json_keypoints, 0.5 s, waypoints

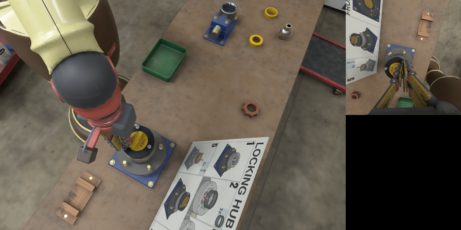R 460 -368 181, 0 -1 -100, -99 -10 1, 4. Camera 629 -487 726, -13 38 -91, 94 35 1
{"arm": {"points": [460.6, -367.4, 301.4, 472.0, -367.2, 181.3, 448.1, -369.6, 181.5]}}

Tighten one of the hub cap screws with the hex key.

{"arm": {"points": [464.4, -369.5, 300.5, 472.4, -375.4, 180.5, 455.2, -365.3, 180.5]}}
